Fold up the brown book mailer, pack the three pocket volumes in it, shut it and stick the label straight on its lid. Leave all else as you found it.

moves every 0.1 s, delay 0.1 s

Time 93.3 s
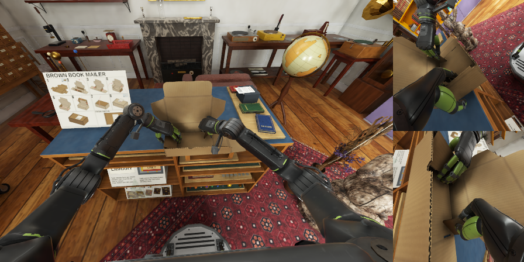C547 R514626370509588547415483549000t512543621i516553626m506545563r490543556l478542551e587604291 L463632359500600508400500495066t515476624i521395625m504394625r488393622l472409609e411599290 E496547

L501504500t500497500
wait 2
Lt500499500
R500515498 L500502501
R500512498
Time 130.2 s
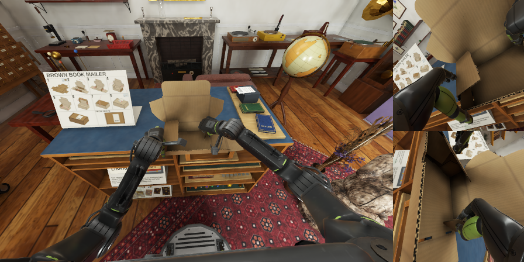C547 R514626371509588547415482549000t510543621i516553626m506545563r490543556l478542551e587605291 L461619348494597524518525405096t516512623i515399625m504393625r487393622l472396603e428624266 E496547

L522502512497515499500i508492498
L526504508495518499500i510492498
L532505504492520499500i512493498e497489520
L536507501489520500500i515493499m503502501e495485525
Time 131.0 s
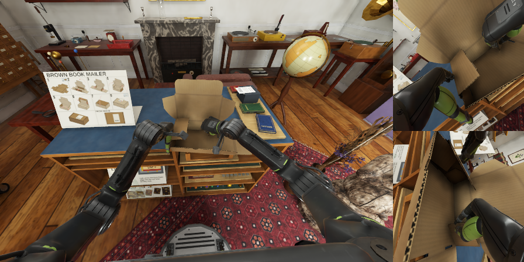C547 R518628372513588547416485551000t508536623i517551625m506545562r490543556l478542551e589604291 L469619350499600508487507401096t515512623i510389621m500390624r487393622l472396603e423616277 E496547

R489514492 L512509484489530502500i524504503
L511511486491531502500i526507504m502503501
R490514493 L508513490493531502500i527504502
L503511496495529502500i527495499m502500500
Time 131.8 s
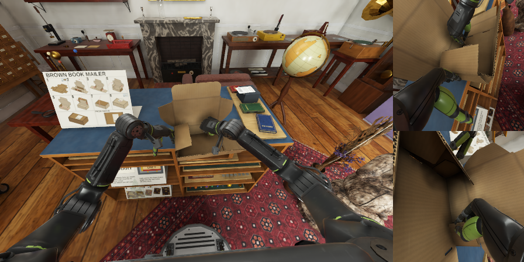C547 R516628371512588547415484551000t509537623i517551625m506545562r490543556l478542551e588605291 L463622345493600500433496426094t516512623i528409628m501397626r487393622l472396603e410611276 E496547

L504511505510521502500i513478490m505495499
L505511506510520502500i509475489m505493499
L505511507510520502500i505474489m506492499
L505511507509519502500i502473488m506491498
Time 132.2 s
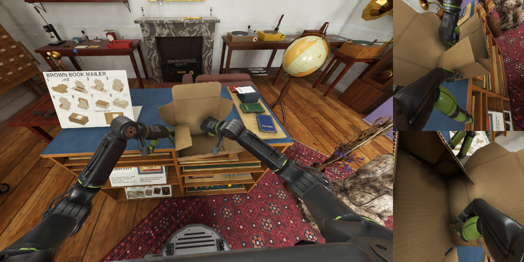C547 R516628371512588547415484551000t509537623i517551625m506545562r490543556l478542551e588605291 L460624349492598518417504444094t516512623i535405627m501399626r487393622l472396603e405611272 E496547

L507510505506513502500i499473488m507490498
Li497474487m507489497
Li495474487m507489497
Li494474487m507488497
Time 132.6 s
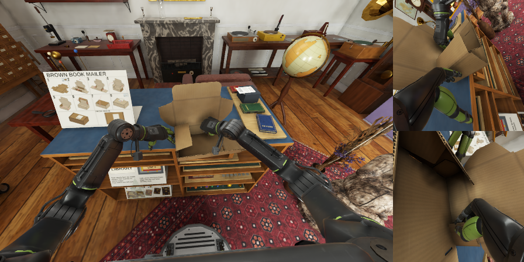C547 R516628371512588547415484551000t509537623i517551625m506545562r490543556l478542551e588605291 L458626351494596526411507455096t516512623i534399625m503397626r487393622l472396603e404611271 E496547

Li493474487
Li493474486m507488496
Li493474486m507488496
Li493475486m507487496
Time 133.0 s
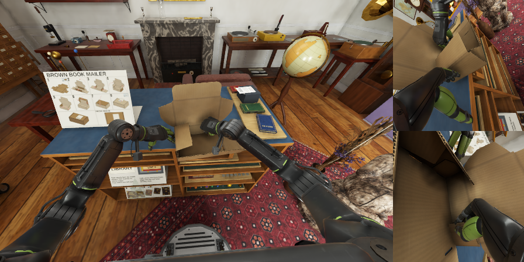C547 R516628371512588547415484551000t509537623i517551625m506545562r490543556l478542551e588605291 L458626351493596526411506455096t516512623i527396625m504396626r487393622l472396603e404611271 E496547

Li493475486
Li493476486m507487496
L513502501i494477486
Lm506486496
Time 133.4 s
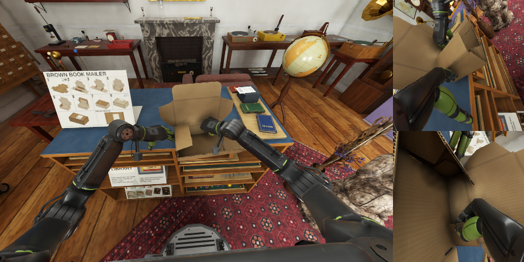C547 R516628371512588547415484551000t509537623i517551625m506545562r490543556l478542551e588605291 L458626351493596526411506455096t516512623i519393624m505396626r487393622l472396603e404611271 E496547

hold
Lm506486496
Li499479487
Lm506486495
L509501501i500480488
L501500499i501480488
L492497497i501482489m505486496
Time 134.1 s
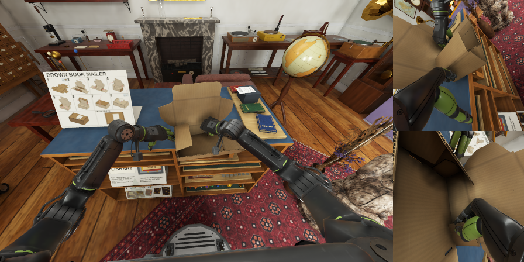C547 R516628371512588547415484551000t509537623i517551625m506545562r490543556l478542551e588605291 L457626350493596526411506455096t516512623i518391623m505393625r487393622l472396603e403610270 E496547

L483491495i502485491m504490497
L474487493i502490493m503495498
L468486491500500500500i502502501m499508502
L473487490501496498500i501512506m498512504
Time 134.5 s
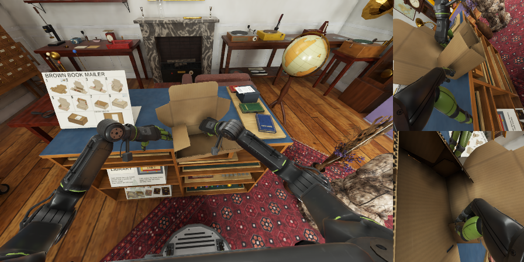C547 R514628370510588547415483550000t509539622i517551625m506545562r490543556l478542551e586605291 L448622348493596526410506456096t515512623i521379617m509382622r487393622l472396603e394607266 E496547

R497516498 L487490490503490496500i500512506m497511503
L500494490504485495500i500507503m497505501
L508496492504483495500i500502501e507513485
L511498493504483494500
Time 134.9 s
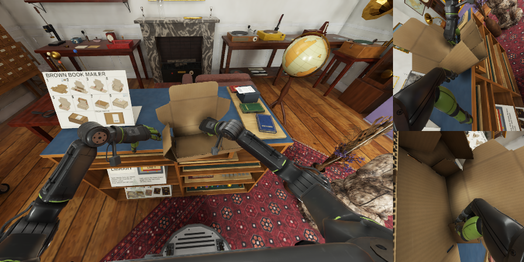C547 R514628371510588547415483550000t508538622i517551625m506545562r490543556l478542551e587605291 L444618343495595529419513443096t516512623i521393624m505394625r487393622l472396603e393609258 E496547

L512499493505483494500
R497516497 L512499493505483494500
L512498494505484494500
L512498494504484494500
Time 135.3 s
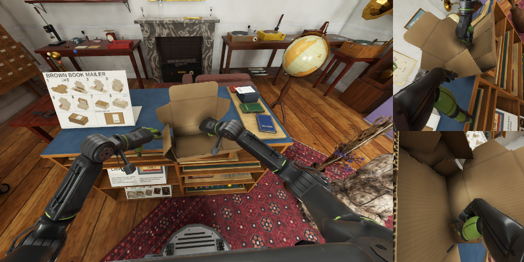C547 R514628371510588547415483550000t508538622i517551625m506545562r490543556l478542551e587605291 L449616340495594535438525426096t516512623i521394624m504394625r487393622l472396603e400617252 E496547

L512499493504483495500
L512499493504483495500
L512499493505483494500
L512499494505483494500
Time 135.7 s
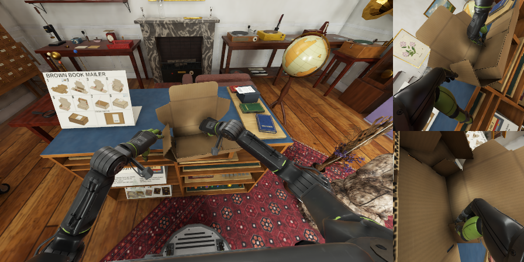C547 R514628371510588547415483550000t508538622i517551625m506545562r490543556l478542551e587605291 L454614337494592540460534415096t516512623i521394624m504394625r487393622l472396603e412624248 E496547

L512499494505483494500
L512499494504483494500
L512499494504483494500
L511499494504483495500e529507495
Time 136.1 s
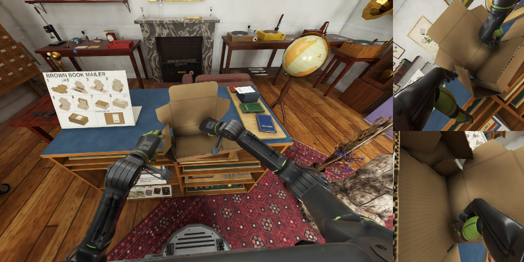C547 R514628371510588547415483550000t508539622i517551625m506545562r490543556l478542551e586605291 L460613334492589544486543411096t516512623i521394624m504394625r487393622l472396603e428630243 E496547

L511499494504483495500e520504499
L511499494505483494500e518502502
L511499494504483494500e519502504
L509499495503487496500e516501506
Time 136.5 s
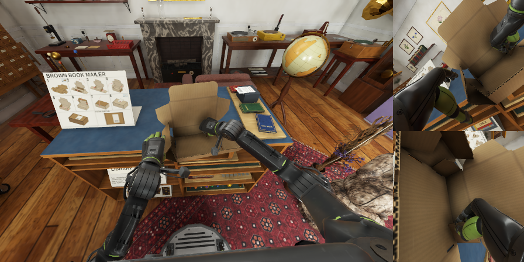C547 R514628371510588547415483550000t508539622i517551625m506545562r490543556l478542551e586605291 L465611331488587548513549414096t516512623i521394624m504394625r487393622l472396603e436631242 E496547

L504500498502493498500e509500505
L500502501
hold
hold
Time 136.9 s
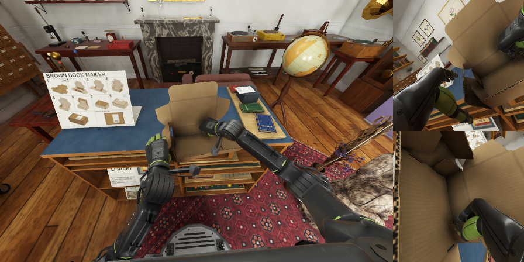C547 R514628371510588547415483550000t508539622i517551625m506545562r490543556l478542551e586605291 L467611330486586549522551417096t516512623i521394624m504394625r487393622l472396603e438631242 E496547

hold
hold
L497503502
L497503503
hold
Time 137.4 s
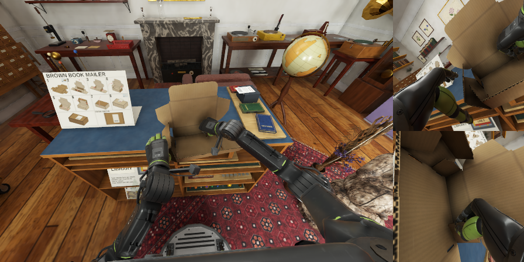C547 R514628371510588547415483550000t508539622i517551625m506545562r490543556l478542551e586605291 L467611330486586549522551417096t516512623i521394624m504394625r487393622l472396603e437631242 E496547

hold
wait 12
L504507504497499499500e503499512
L510512508495497497500e504498521
L514512510493497497500e505496527
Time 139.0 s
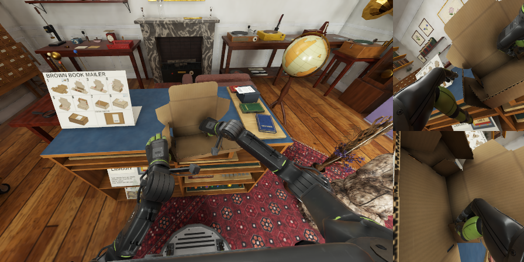C547 R514628371510588547415483550000t508539622i517551625m506545562r490543556l478542551e586605291 L468612331486587547523549416096t516512623i521394624m504394625r487393622l472396603e438631246 E496547

L515510510492499497500e506495528
L515509510492502498500e510495523
L515509511492503498500e513496518
L514507513493505498500
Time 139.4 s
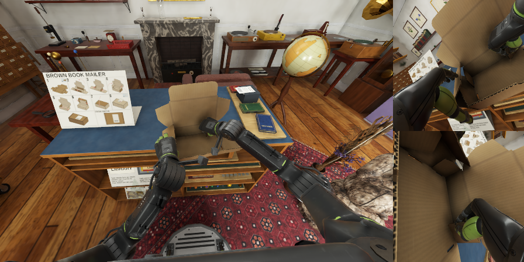C547 R514628371510588547415483550000t508539622i517551625m506545562r490543556l478542551e586605291 L475616334489592537525538411096t516512623i521394624m504394625r487393622l472396603e441629255 E496547

L512507515494506498500
L510507517494508498500
L509508519494509498500i501502501e497493522
L509508519492510499500m500501501e491490528
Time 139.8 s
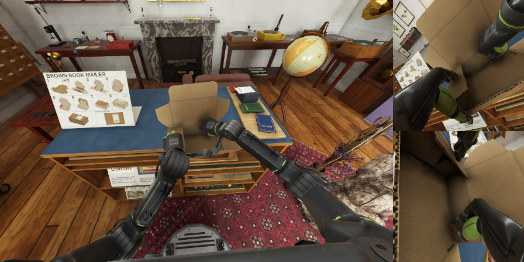C546 R514628371510588547415483550000t508539622i517551625m506545562r490543556l478542551e586605291 L481617340495595530517531406096t515513622i521394624m504392624r487393622l472396603e443627262 E496547

L509508517491510499500e490488528
L506508511493507499500t500499501m500503502e494491518
R496517498 Li499500500
L499504502t500498501m500504502
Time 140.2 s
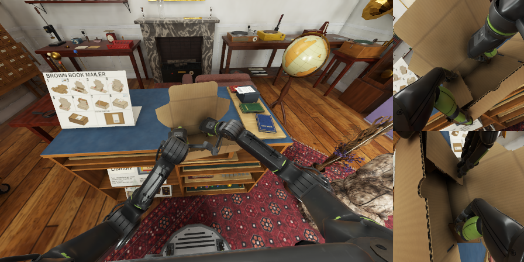C547 R514628370510588547415483550000t508539622i517551625m506545562r490543556l478542551e586605291 L485619344498597522506522403096t515514622i522395624m504392625r487393621l472396603e440624269 E496547

Lm500503501
hold
Lt501497500m500503500
hold
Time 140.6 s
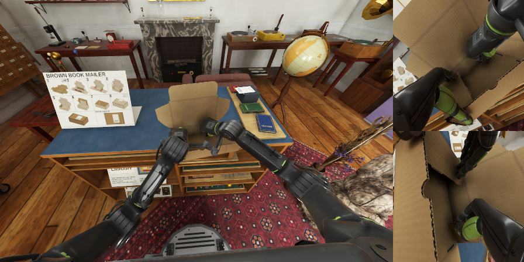C547 R514628371510588547415483550000t508539622i517551625m506545562r490543556l478542551e586605291 L485619345498598522506522403096t515513623i521395624m504393626r487393621l472396603e440624270 E496547

hold
L503505502495504500500m500503500e498495510
L508508502489509500500e495489521
L506507499487512500500t500498501e489487523
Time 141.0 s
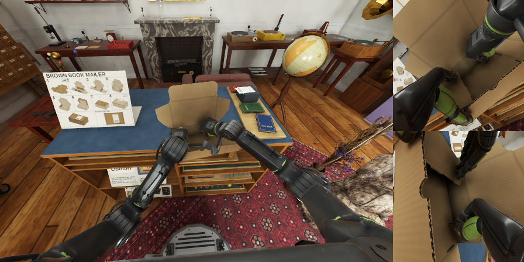C547 R514628371510588547415483550000t508539622i517551625m506545562r490543556l478542551e586605291 L487620345499598518502518402096t516511623i521395624m504395625r487392621l472396603e439622273 E496547

L500504494488514500500t500497501m500501500e482487519
L494501489489515501500t500500501m500498500r500502501e477487516
L492500487490516501500t499503500r500503501e476487513
L491502489492516501500r500504501e478490508
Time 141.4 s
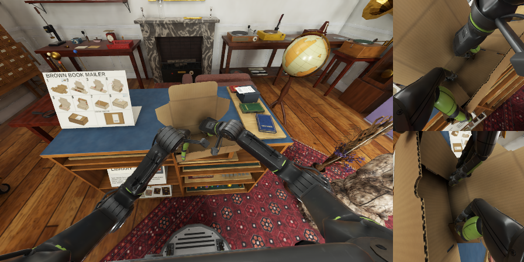C547 R514628370510588547415483550000t508539622i517551625m506545562r490543556l478542551e586605291 L487621340499600501481501402096t515510624i521395624m504395626r488390621l472396603e430617279 E496547

L490503492495517501500r500505501
L490505495497518501500
L489506497499518501500r500506502
L489507498500517501500
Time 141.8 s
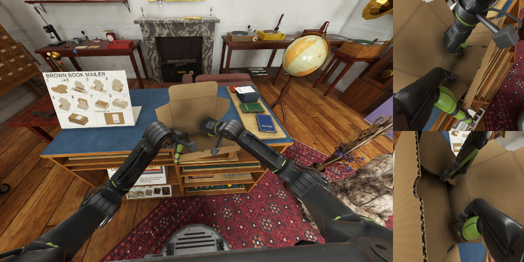C547 R514628371510588547415483550000t508539622i517551625m506545562r490543556l478542551e586605291 L483621337496600496456495410096t515512623i521395624m504394626r488391621l472396603e421615279 E496547

L489507499501517502500
L491507502504516503500r500505502
L492508506507515503500
L491508507509515503500r500505501
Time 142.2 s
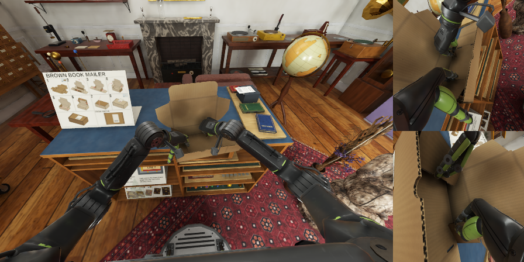C547 R514628371510588547415483550000t508539622i517551625m506545562r490543556l478542551e586605291 L479623337492600503435497424096t515512623i521395624m504394626r488394622l472396603e415613277 E496547

L491508508510515503500r499503500
L491508509510514503500r499501500
L491509509510513503500
L493507506507509502500r499499500
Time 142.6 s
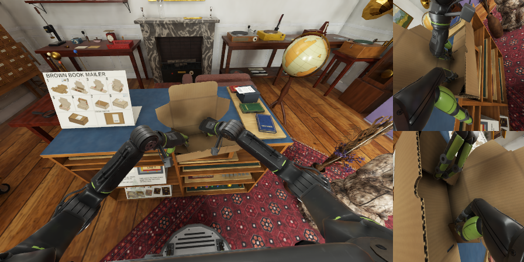C547 R514628371510588547415483550000t508539622i517551625m506545562r490543556l478542551e586605291 L476625341490598519420504440096t515512623i521395624m504394625r488396622l472396603e408612274 E496547

L496504503
Lr499499500
Lr499499500
L499502502499500500500t500497501i500503501r500503500l500503502
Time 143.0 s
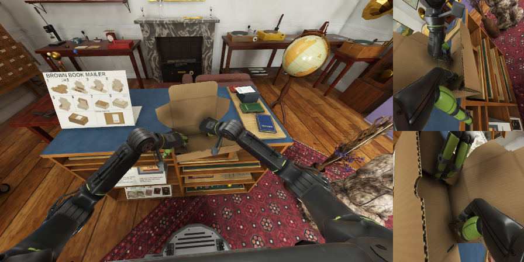C547 R514628371510588547415483550000t508539622i517551625m506545562r490543556l478542551e586605291 L475626342490596524417505445096t515512623i521395624m504393625r487395622l472396603e407612273 E496547

L497503505497504500500t500495501i500505501l500504502
L495504509495510500500i500501500r501504500
L493504512494513499500t500494501i500499500r500498500l500502501
L493504513493513499500t500494500i500498500l499500500
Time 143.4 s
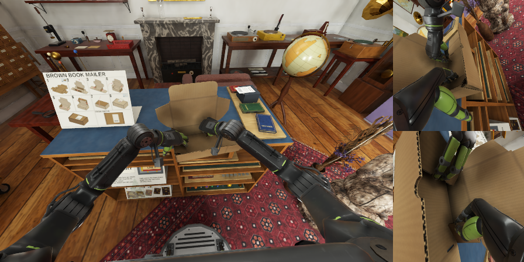C547 R514628371510588547415483550000t508539622i517551625m506545562r490543556l478542551e586605291 L474627345493598520411503455096t515506624i521395624m504393625r488397622l473400605e406609277 E496547

L494504513493513499500t500495500
L494503513493514499500t500496500
L494503513493514499500t500495500l500499500
L494503513494513499500t500495500
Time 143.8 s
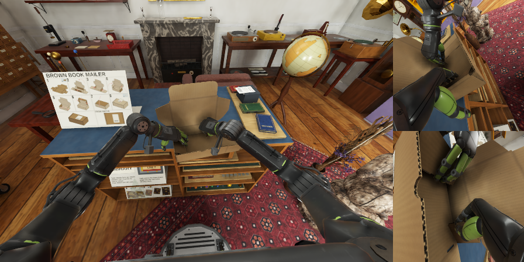C547 R514628371510588547415483550000t508539622i517551625m506545562r490543556l478542551e586605291 L472628349497599511403500474090t515500625i522395624m504393625r487395622l472400604e407604284 E496547

L496504509496508499500t500495500
L498504504498503500500t500493500l500502501
L499504501t500491500l500503501
Lt500486500
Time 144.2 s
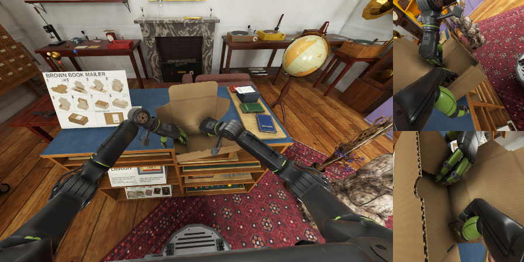C547 R514628370510588547415483550000t508539622i517551625m506545562r490543556l478542551e586605291 L471629351498600507402500482082t515491625i521394624m504394626r487395622l472402605e409602286 E496547

L500504500t500486500
L500505501t500487500l501507503
L500505501t500489500l501515504
Lt500492500
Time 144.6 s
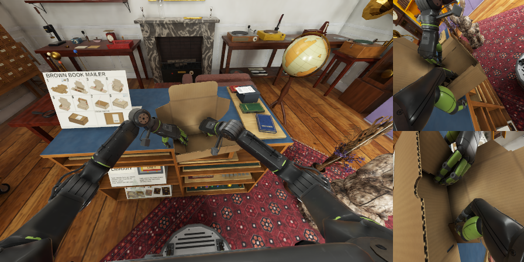C547 R514628370510588547415483550000t508539622i517551625m506545562r490543556l478542551e586605291 L472629351498600507402500482065t515475625i521395624m504394626r487395622l473410608e409602286 E496547

L499503500t500494500
L499504501t500495500l500500501
Lt500497500l500499500
L499504500
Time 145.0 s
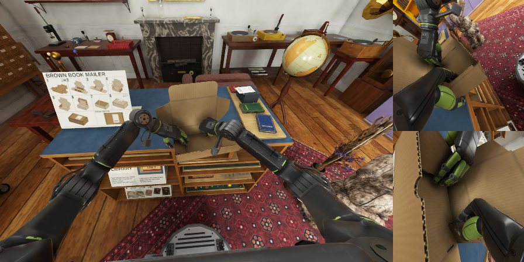C547 R514628370510588547415483550000t508539622i517551625m506545562r490543556l478542551e586605291 L472630351498600507402499482058t515468625i521396625m504394626r487395622l473412609e409602286 E496547

R497515497 Lt500499500
R497513497 L500503501
R497512498 L500503501t500502499i500501500r500499500l500493498
R497510498 L500503501t500497498i500504501m500502500r501500500l500488496
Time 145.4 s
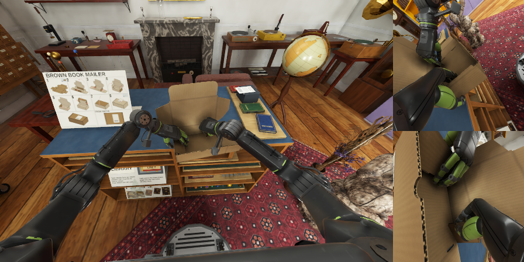C547 R514628370510588546415483550000t509538622i517551625m506545562r490543556l478542551e586605290 L472631351498600507402499482057t515468624i521397625m504394626r487394622l472410608e410603286 E496547

R497508497 L500503500
R498506498 L500503500t500496499m500502500
R498504498 Lt500495498
R498503498 L501502500t500494498m500501500
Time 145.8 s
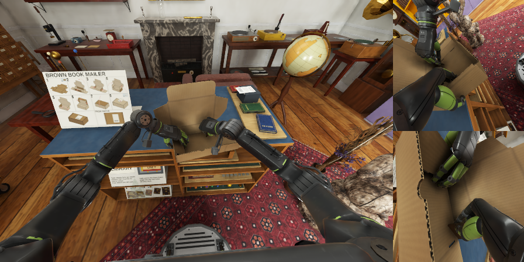C547 R514628370510589545415484550000t508539622i517550625m506545562r490543556l478542551e587605290 L473631351498600507402499482053t516467623i521403627m504396625r488394622l472400605e410603286 E496547

R498502498 Lt500493498i500498500m500501500
Lt500492498i500499500m500502500r500501500
Lt500491498
Li500503501l500501500
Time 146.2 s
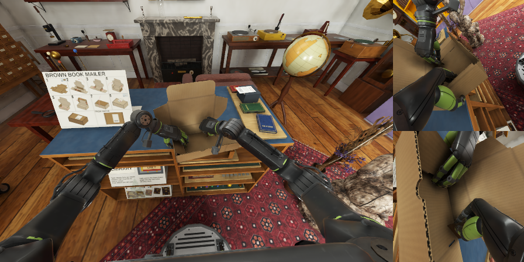C547 R515627370510589545415485550000t508539622i517550625m506545562r490543556l478542551e587604290 L473631351498600507402499482052t516466623i521401626m504398625r488395622l472400605e410603285 E496547

Lt500490497r500501500
L501501499t500489497i500504501m500501501l500499499
L501500499t500488496m500502501r500502500l500499500
L501500499t500487496i500504501
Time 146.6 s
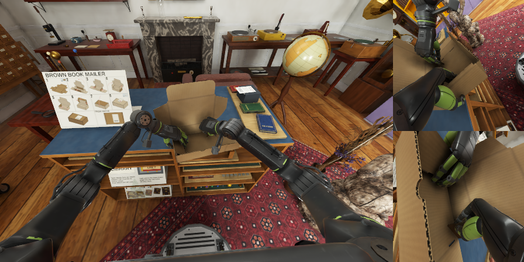C547 R515627369510589545415485550000t508539622i517549625m506545562r490543556l478542551e587604290 L472631351498600507402499482049t516465623i521403627m504399626r488397622l472400604e410603285 E496547

L501499499t500487495i500504501r500502500l499497498
R497503497 Lt500486495i500505501m500501500r500502500l499500500
Lm500502500r500502500l500502501
L501498500t500486495i500506501r499503500
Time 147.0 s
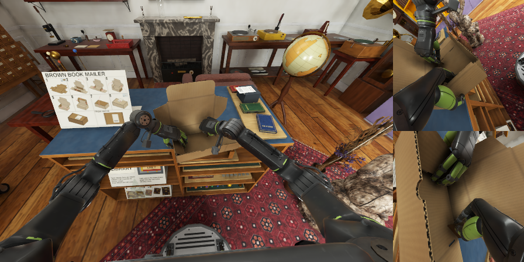C547 R515627369510589545415485550000t508539622i517549625m506545562r490543556l478542551e587604290 L472631350498600506402499482046t516463623i521404627m504400626r488399622l472401605e410603285 E496547

Lt501484494i500506501m500502500
L501497499t501483494i500507501m500502500r500503500
Rt513537479i508463475 L501497499t500483493i499507501m500502500r500503500
Lt500483493i499508501m500502500r500503500
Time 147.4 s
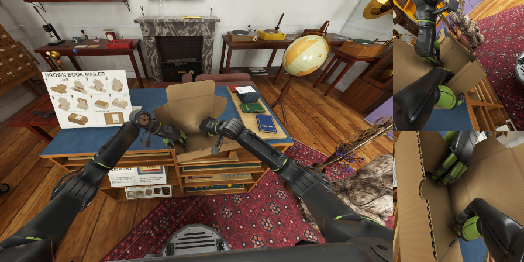C547 R515627369510589545415485550000t508539622i517549625m506545562r490543556l478542551e587604290 L472631350497600506402499482041t517461622i521405627m504403626r488403622l473403606e409603285 E496547

L502497500t500483493i500510502m500502500r500504500l499500500
L501497500t500482492m500502500r500502500
Lt501481492i500511501m500502500r500499500
Lt501481491m500502500r500497500
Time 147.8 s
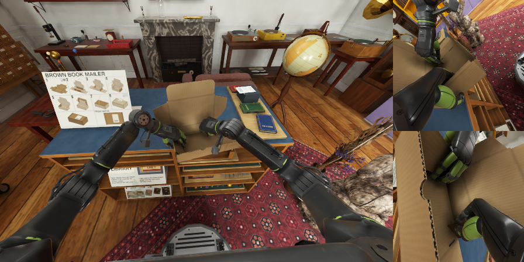C547 R515627369510589545415484550000t508539622i517549625m506545562r490543556l478542551e587604290 L471631350497600506402499482038t516460622i521406628m504405626r488405622l472404607e409602285 E496547

Lt501480491i499511501m500502500l500498499
Lt501479490i499512500m500503499r500504500l500499500
Lt501478490i499513501
L503499500501500496500t501477489i500514500m500503500r500505500l500502501
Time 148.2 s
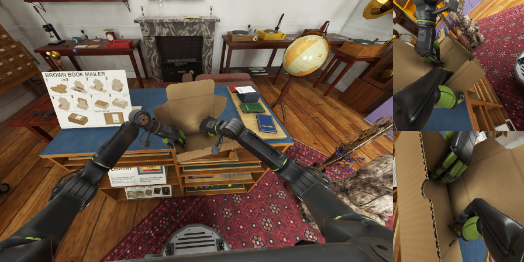C547 R515627370510589545415484550000t508539622i517549625m506545562r490543556l478542551e587604290 L471631350497600506402498482035t517458622i521407627m504408626r488407622l472404606e409602285 E496547

L502500500502498492500t501476488i500516500m500503500l500501500
L502501499503498490500t501475488i500517500r500499500
L502501499503498490500t501474487i499517500m500504500r500497500l500502501
L503502499503498490500t502474487i499517500r500498500l499498499
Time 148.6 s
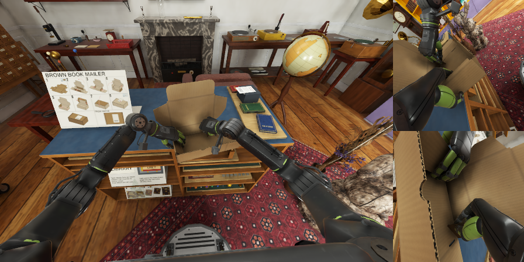C547 R515627370511589545415485550000t508538622i517549625m506545562r490543556l478542551e587604290 L471632350507599509403508479032t516456621i522409627m504409626r488407622l473408608e407605281 E496547

L503502500503497489500i499518500m500505500r500504500
L503502499503497489500t502475486m500506499r500506500
L503503499503498490500t502475487i499518500r500502500
Rt514538478i508464475 L504503500502499493500r500496500
